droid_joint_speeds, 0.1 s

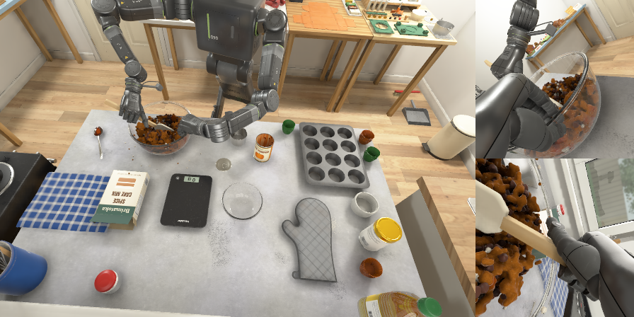R joints 96 51 -118 107 16 -38 52, 573 -215 114, 53 -25 -81, 70 68 24, 0, tips 64 97 78, 23 41 62, 6 42 58, -12 39 52, -29 38 49. L joints 52 12 -31 62 93 -92 -74, 497 18 104, -11 -40 -91, 24 88 -42, 0, tips 15 -38 124, 18 -54 125, 3 -50 125, -13 -47 123, -28 -50 109. Torso joints 381. Base. Camera 1067 416 865, -55 -17 -82, -35 94 4

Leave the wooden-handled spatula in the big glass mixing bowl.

[0.00, 0.00, 0.00, 0.00, 0.00, 0.00, 0.00, 1.00, 0.000, 0.000, 0.000, 0.003, 0.149, 0.084, -0.003, 0.164, 0.113, -0.005, 0.149, 0.116, -0.015, 0.125, 0.095, 0.00, 0.00, 0.00, 0.00, 0.00, 0.00, 0.00, 0.99, 0.000, 0.000, 0.000, 0.002, -0.009, 0.001, 0.000, 0.000, 0.000, 0.000, -0.010, 0.001, 0.000, 0.000, 0.000, 0.000, 0.000, 0.000, 0.00]
